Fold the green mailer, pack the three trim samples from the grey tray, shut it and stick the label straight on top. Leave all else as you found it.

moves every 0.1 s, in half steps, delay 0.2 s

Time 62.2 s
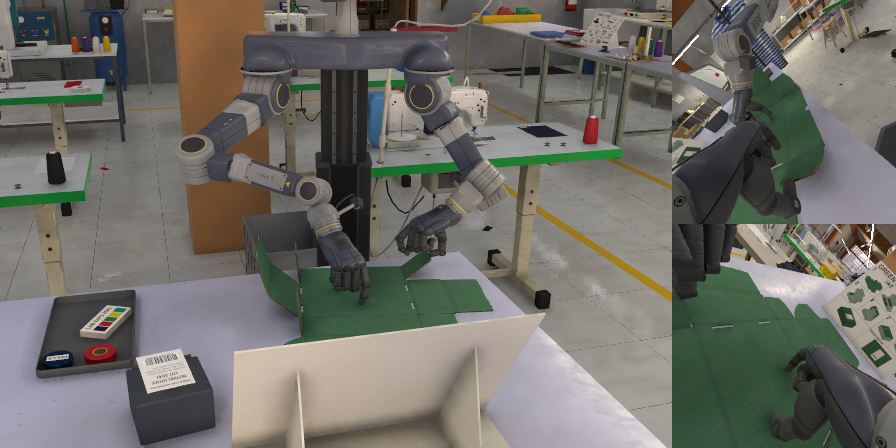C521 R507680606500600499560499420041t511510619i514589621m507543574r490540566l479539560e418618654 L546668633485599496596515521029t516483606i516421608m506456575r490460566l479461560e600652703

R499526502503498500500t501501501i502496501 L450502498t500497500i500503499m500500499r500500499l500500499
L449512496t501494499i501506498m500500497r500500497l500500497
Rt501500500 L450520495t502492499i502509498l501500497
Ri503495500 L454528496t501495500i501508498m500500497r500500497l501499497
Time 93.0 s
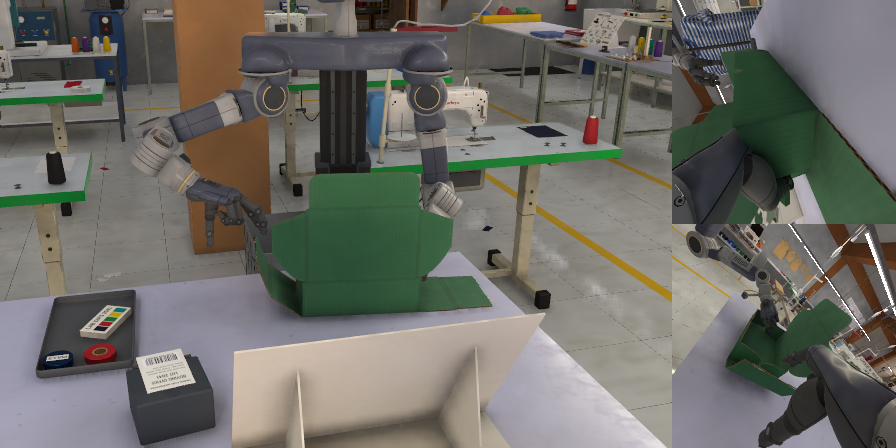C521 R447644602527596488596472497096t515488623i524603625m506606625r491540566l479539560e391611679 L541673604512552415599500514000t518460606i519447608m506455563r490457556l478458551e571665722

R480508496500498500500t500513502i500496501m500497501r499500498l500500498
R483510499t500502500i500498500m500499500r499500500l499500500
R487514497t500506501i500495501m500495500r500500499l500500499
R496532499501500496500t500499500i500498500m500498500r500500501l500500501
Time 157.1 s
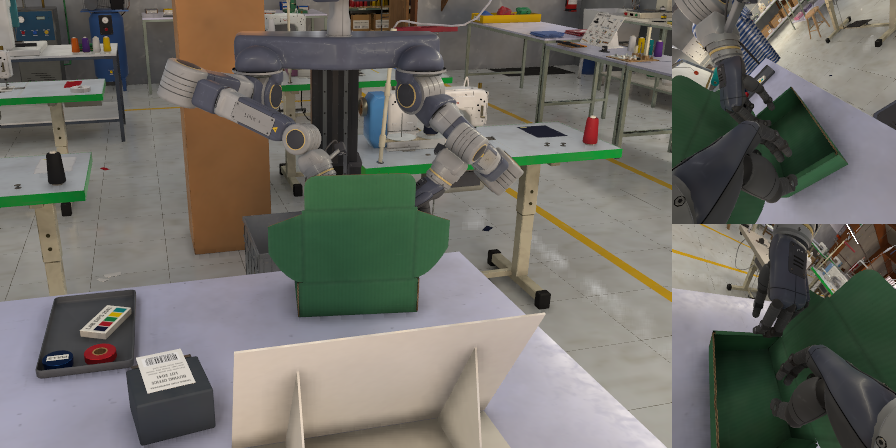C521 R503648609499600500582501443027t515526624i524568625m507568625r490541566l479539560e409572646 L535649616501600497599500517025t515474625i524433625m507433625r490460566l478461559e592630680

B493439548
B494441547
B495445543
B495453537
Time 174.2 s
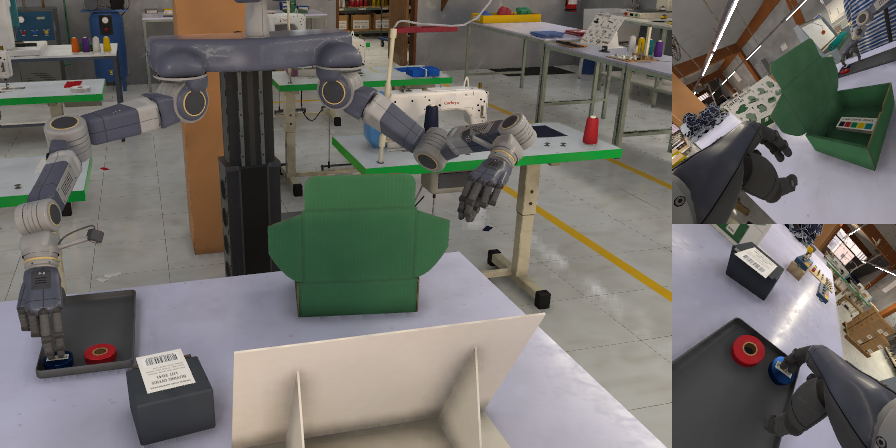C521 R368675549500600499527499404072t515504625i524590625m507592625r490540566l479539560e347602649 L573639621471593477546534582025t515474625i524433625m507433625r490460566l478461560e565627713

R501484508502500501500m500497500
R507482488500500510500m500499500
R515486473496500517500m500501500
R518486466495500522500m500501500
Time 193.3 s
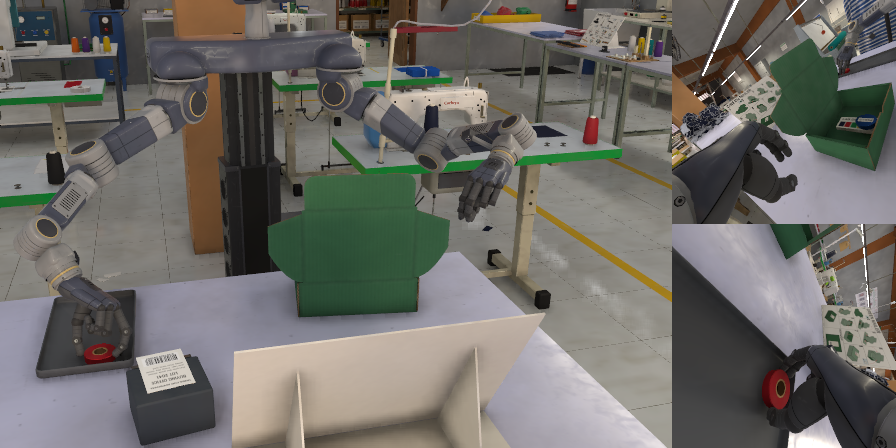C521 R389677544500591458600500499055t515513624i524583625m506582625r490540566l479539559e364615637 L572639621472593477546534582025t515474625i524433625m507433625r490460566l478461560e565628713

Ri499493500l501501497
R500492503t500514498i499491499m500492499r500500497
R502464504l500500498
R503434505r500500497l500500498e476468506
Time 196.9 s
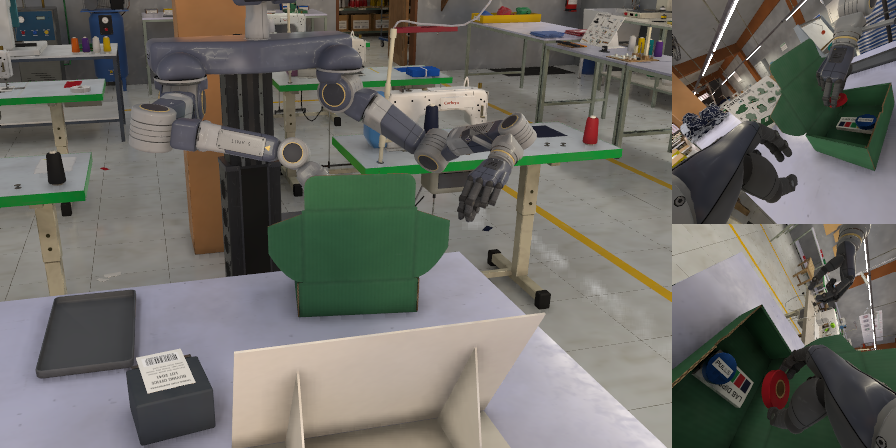C521 R508657601504591458600500509051t515515624i524581625m506580625r490542556l478542551e404592621 L573639621471593477546534582025t515474625i524433625m507433625r490460566l478461560e566628713

R501582496e517544504
R498560499
R497534500t502511499i499494500m500495499r500501500
R497512503t501504500i500498500m500498500r500501500
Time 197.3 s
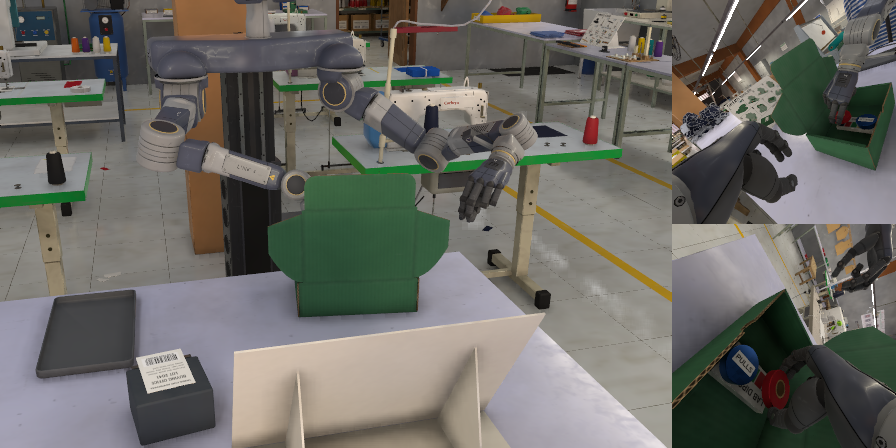C521 R509672600504591458600500509051t515515624i524581625m506580625r490542556l478542551e407602622 L573639621471593477546534582025t515474625i524433625m507433625r490460566l478461560e565628713

R497504503t500499500i500501500m500501500r500499500
Rt499498500i500502500m500502500r500499500
Rt499497500i500503500m500503500
Rt499497500i500504500m500504500
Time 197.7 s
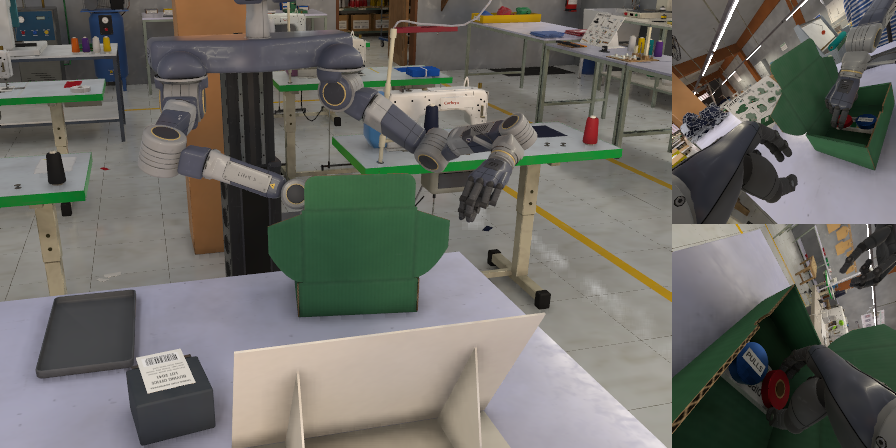C521 R509674600504591458600500509055t515513624i524583625m506581625r490542556l478542551e407603622 L573639621471593477546534582025t515474625i524433625m507433625r490460566l478461560e565628713

Rt500496500i500502500m500503500r500500501l500500501
Rr500500503l501498503
Rt500495500i500502500m500504500r500499503l500499503
Rt500495500i500504500m500505500r500499507l501498505
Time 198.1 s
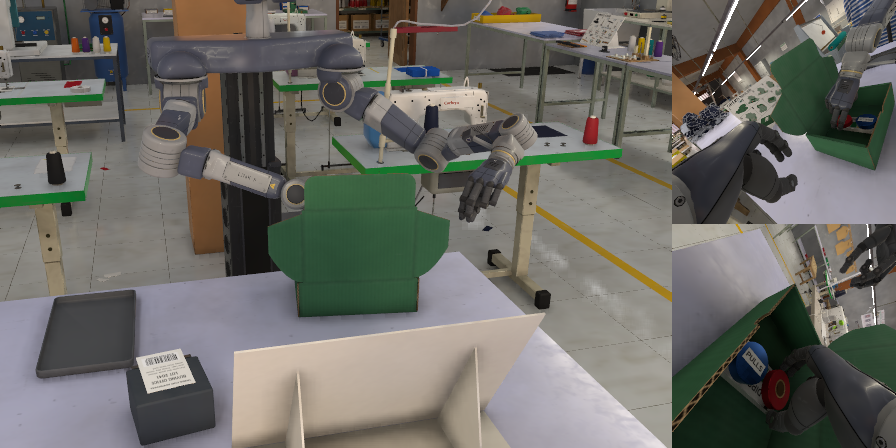C521 R509674600504591458600500509062t515508625i524586626m506585625r490542558l478541553e407603622 L573639621471593477546534582025t515474625i524433625m507433625r490460566l478461560e565628713

Rl500499503
Rl500500503
R497490503r500500502l500500502
R496452502r500500502
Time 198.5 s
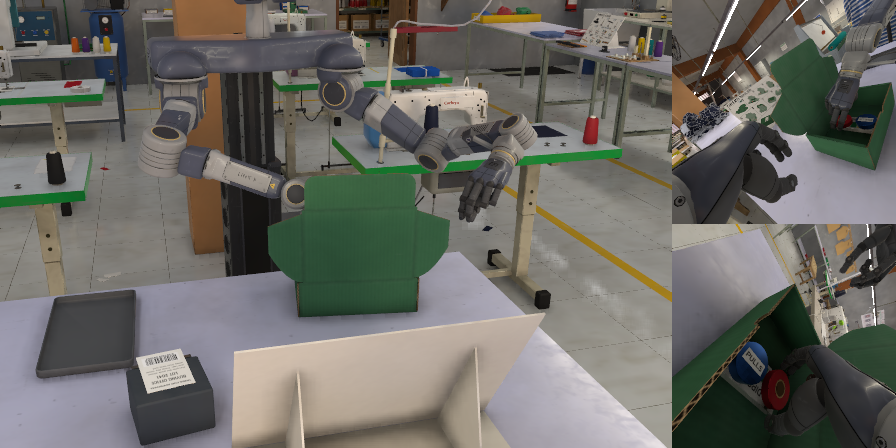C521 R509674600504591458600500509071t515504625i524590626m506590625r490541564l478540557e407603622 L573639621471593477546534582025t515474625i524433625m507433625r490460566l478461560e565628713

R497410500l501500501e494450495
R496392502l501500501e491436495
R497398503e494442498 Le500502497
R497436503
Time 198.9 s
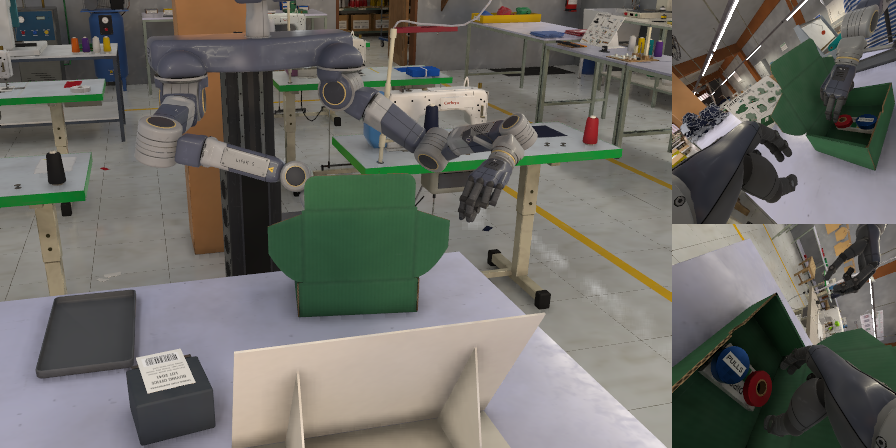C521 R509658600504590458600500509071t515504625i524590626m506590625r490541566l479540559e405594621 L573639621471593477546534582025t515474625i524433625m507433625r490460566l478461560e565628713

R499476502
hold
hold
hold
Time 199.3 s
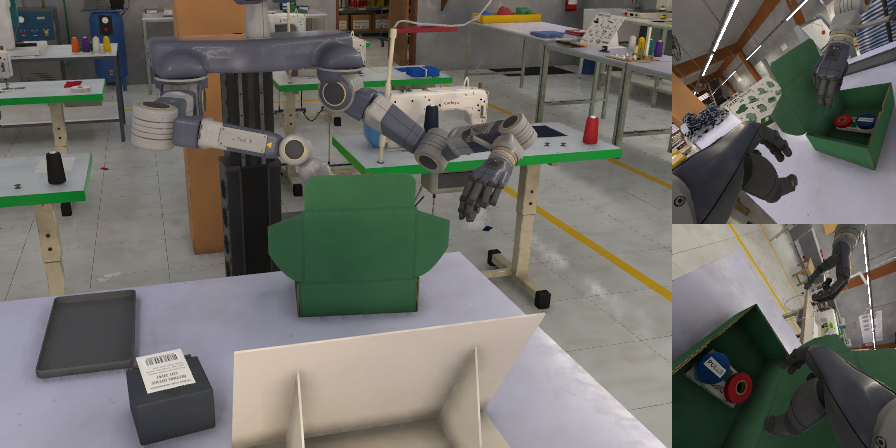C521 R509650600504591458600500509071t515504625i524590626m506590625r490541566l479540559e404589621 L573639621471593477546534582025t515474625i524433625m507433625r490460566l478461560e565628713

hold
R496500502
hold
R496500502
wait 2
R496498502 L496496502
R496488502e500492500 L496488502e499488494
R497472500e503476500 L496472502e499472494
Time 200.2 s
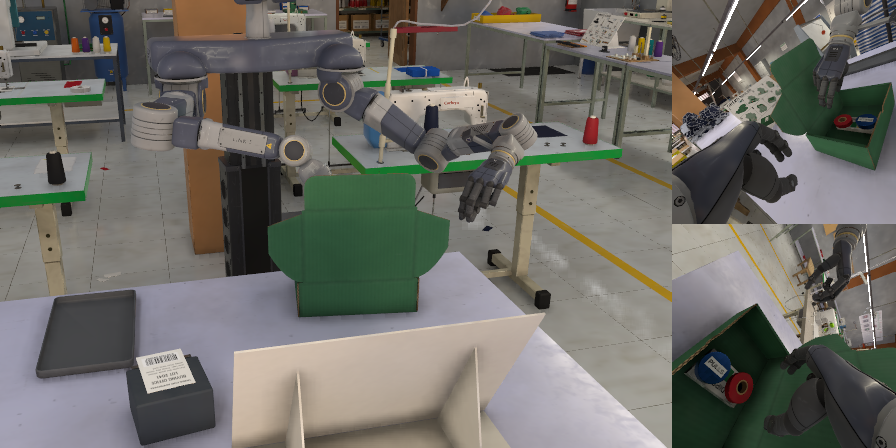C521 R509650600504591458600500509071t515504625i524590626m506590625r490541566l479540559e404589621 L573639621471593477546534582025t515474625i524433625m507433625r490460566l478461560e565628713

R499456502e503462500 L496456502e501458496
R497450503e503458500 L497450503e501454496
R497450503e500458500 L497450503e501454496
R496458502e503462500 L497458500e499458494
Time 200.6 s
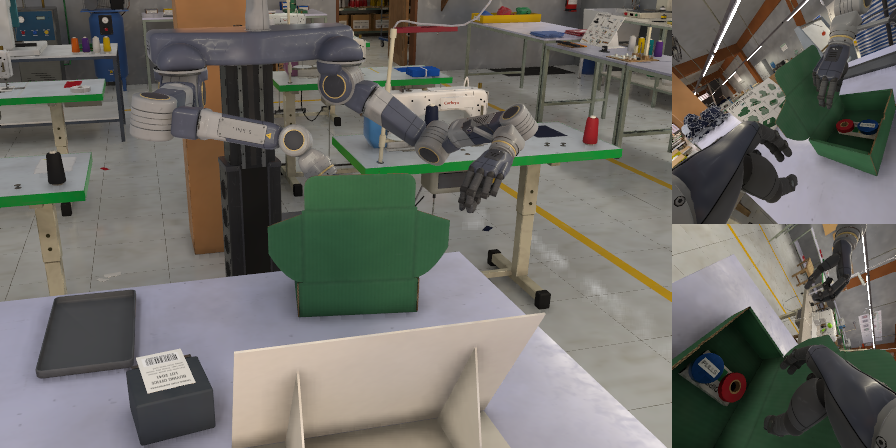C521 R509642600504591458600500509071t515504625i524590626m506590625r490541566l479540559e404582621 L573631621471593477546534582025t515474625i524433625m507433625r490460566l478461560e566620713

R496474502e503470500 L497472500e498466496
hold
hold
hold
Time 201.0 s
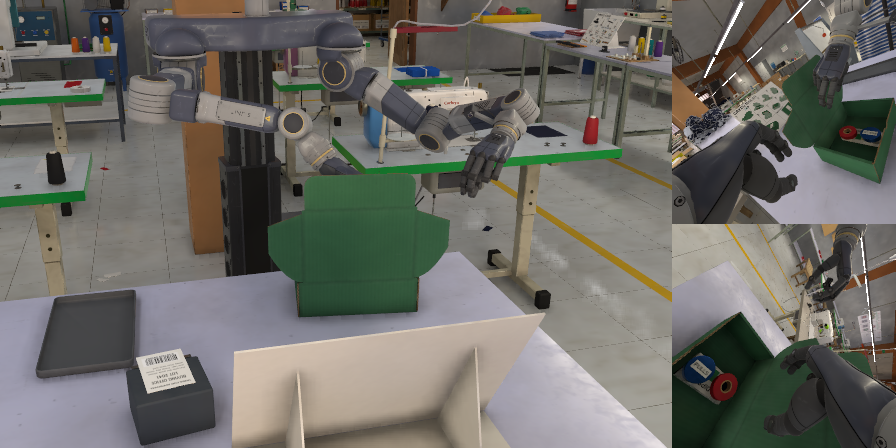C521 R509636600504591458600500509071t515504625i524590626m506590625r490541566l479540559e404575621 L573625621471593477546534582025t515474625i524433625m507433625r490460566l478461560e565614713

hold
hold
R479504513504518493500t500502500i500499500m500499500 L459474502489488501500t500501500i500499500m500499500
R458510525509536486500t501506500i500497500m500497500r500500498l500500499 L423450501479478501500t500502500i500498500m500498500
R450510532510542482500t500501500i500499500m500499500r500499500l500500501 L408438504474474500500
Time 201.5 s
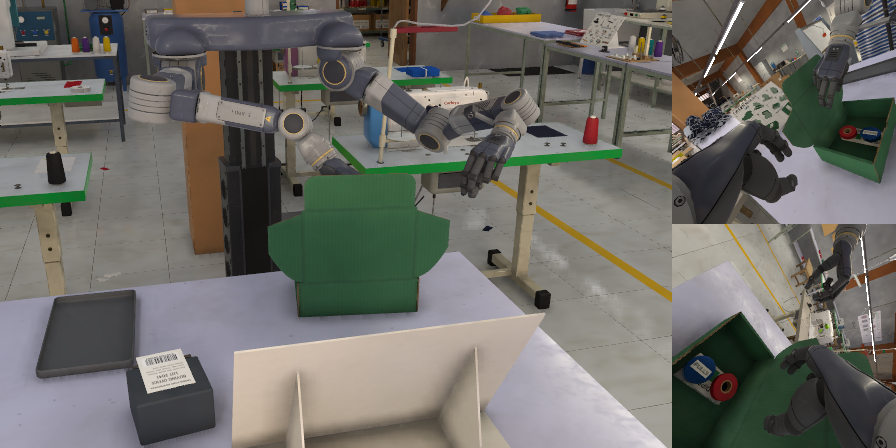C521 R509636600504591458600499508071t515504625i524590626m506590625r490541566l479540559e403575621 L572625620472593476545535582025t515474625i524433625m507433625r490460566l478461560e564617715

R450510532510544482500t500506500i500497500m500496500r500500499l500500499 L407438503473472501500i500498500m500498500
R452512530511544481500t500501500i500499500m500499500r500500501l500500501 L408440501473472501500e463548526
R454512527510544482500t500506500i500497500m500497500r500500499l500500499 L412442500473474501500t500501500i500499500e465538517
R457512527510542482500t500499500i500499500m500499500r500500501l500500501 L413446492473474501500i500499500m500499500
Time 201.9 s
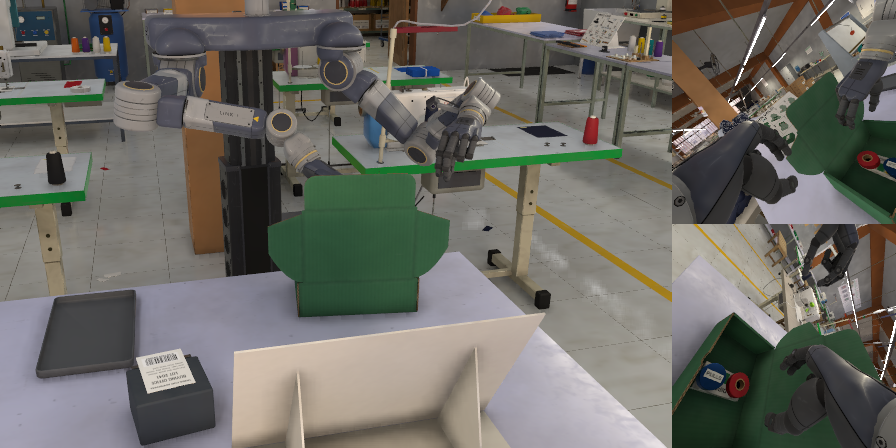C521 R498639607503593464596487476063t515509625i524587626m506587625r490540565l479540559e393583622 L553612620479586454528551582029t515475625i524431625m507431625r490460566l478461560e556629723

R456512528510542482500t500499500i500501500 L418452483475474502500
R453512528511544483500i500499500m500499500e482552516 L426462464477480502500
R453510528511544483500i500500499m500499500e486548517 L435472446483484502500
R454512530508542484500t500504500i500498500m500498500r500500499l501500499e485550518 L444482427487486500500
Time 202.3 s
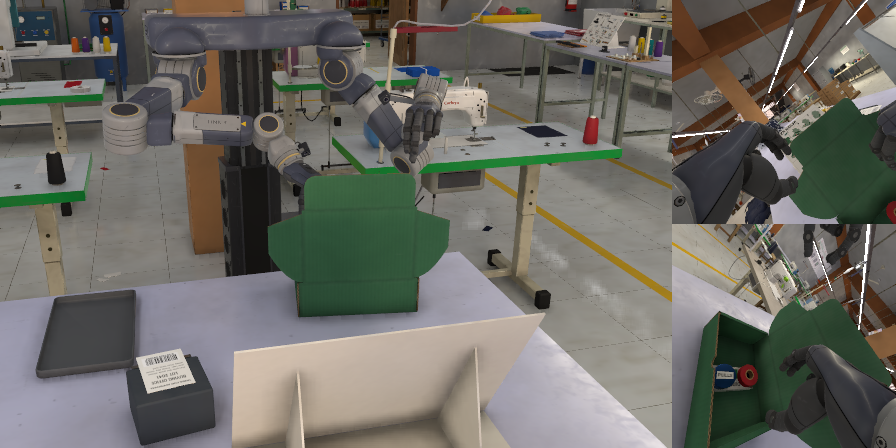C521 R489642613506595470581478445061t515510625i524586626m506585625r490540566l478539560e386596625 L536600616489575435512566574031t514476625i524430625m507430625r490460566l478461560e548636720

R454514530508542484500t500502500i500497500m500498500r500500499l501500500e489552522 L451490415487486500500
R459518528510542485500t500503500m500498500e495552522 L455492410487486500500
R464524525510540485500t500500499r500500501e496550523 L458492416487488500500
R475552518505524491500t500499500e492544525 L473496449492492501500
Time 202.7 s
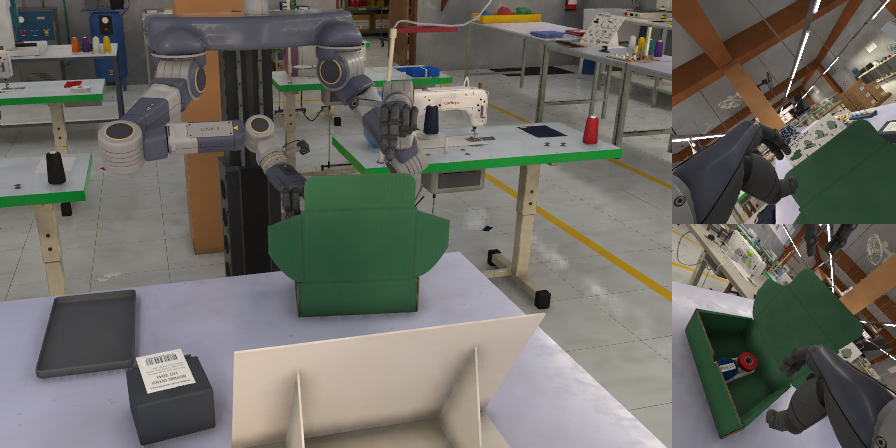C521 R478645620510596475552474419056t515512625i524583625m506583625r490540566l479539559e383607630 L523596596497567426503574567031t514476625i524430625m507430625r490460566l478461560e543634706

R485574511501508498500t500499500e489534522
R495552506 L503500503
R500518503
hold
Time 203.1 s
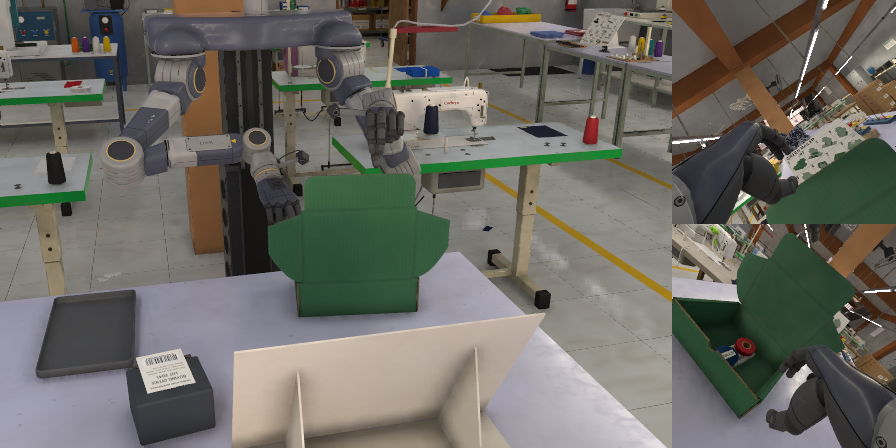C521 R474657622511597477541474413057t515511624i524582625m506582625r490540567l479539560e382615635 L519596589499565424501576565031t514476625i524430625m507430625r490460566l478461560e540634701

hold
R499498502
hold
hold
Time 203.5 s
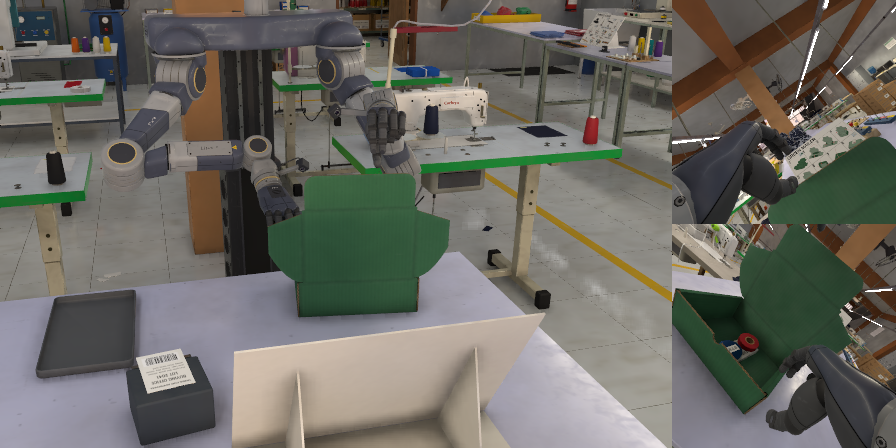C521 R474657622511597476541474413057t515511624i524582625m506582625r490540567l479539560e382615635 L520596589499565424501576565031t514476625i524430625m507430625r490460566l478461560e540634701

R500496503
hold
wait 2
R499510502 L499524502
R499522502 L499548502
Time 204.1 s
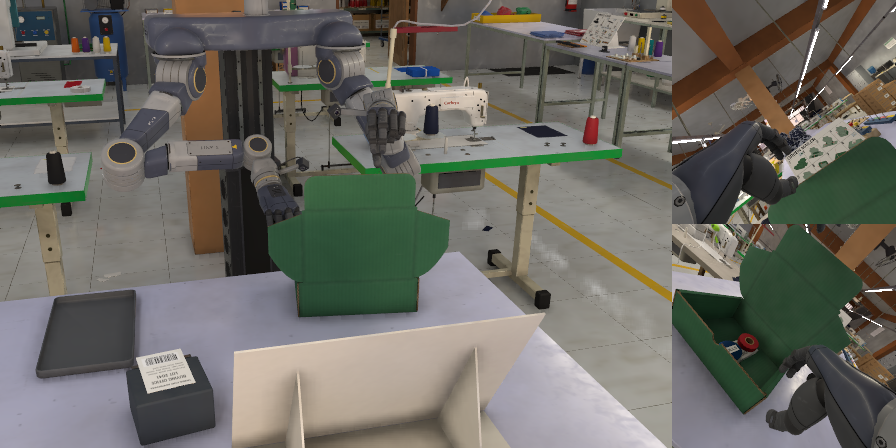C521 R474657622511597476541474413057t515511624i524582625m506582625r490540567l479539560e382615635 L520596589499565424501576565031t514476625i524430625m507430625r490460566l478461560e540634701

R499524502 L499558502
R500522503 L499554502498500499500t501498500i500503500m500503500
R500522503 L499538504487500500500t501494499i500502500m499502500
R499522502 L499520504476500501500t500496500i500503500m500502500
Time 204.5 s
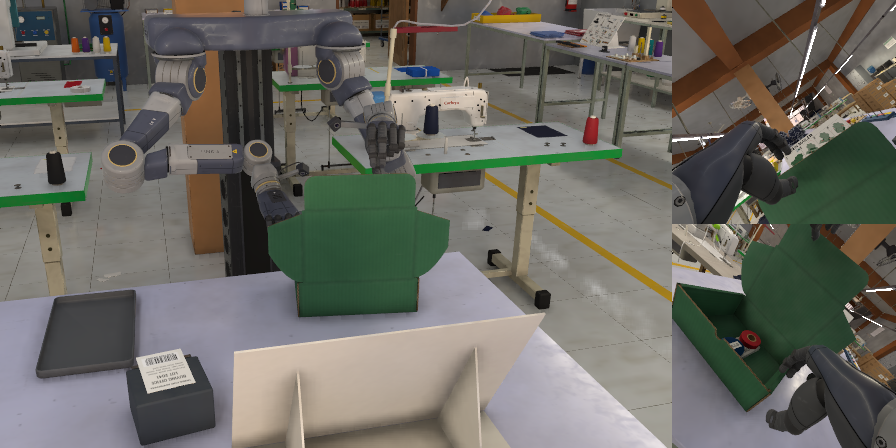C521 R474662622511597476542474413056t515511624i524582625m506582625r490540567l479539560e381617636 L520607589499564423501577564030t515476625i524430625m507430625r490460566l478461560e536640707

R497522503 L499510504476500501500t500496500i500505500m500504500
L500508503482500500500t500497500m500504500
Rm500498502 L502508501484500500500t500496500i500505500m500504500
Rm500498503 L500506503484500500500t500501500i500500499m500504500
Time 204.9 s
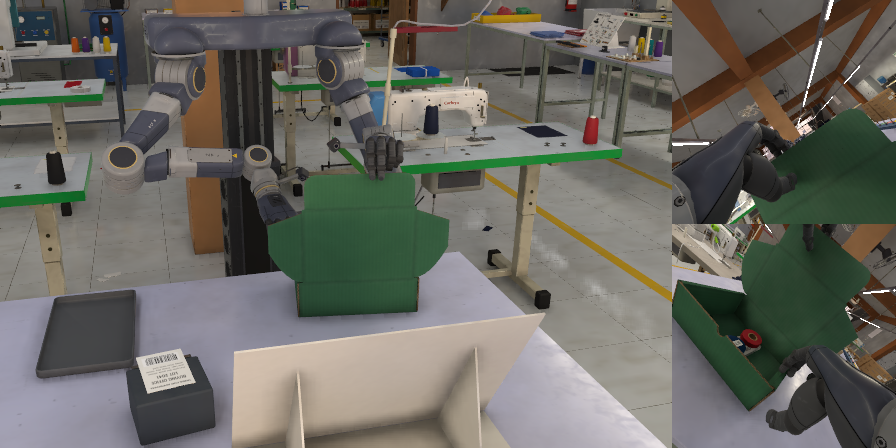C521 R474663622512596474541471414057t515511624i524582625m506584623r490540567l479539560e381618637 L519609590499552415501585552022t515471624i524434626m506434625r490460566l478461560e530645714

Rm500498503 L499506507482500500500i500501499m500504500
L500504510482500500500m500505500
Rm500498504 L498504514482500500500i499501500m500505500
L500504516482500500500m500505500
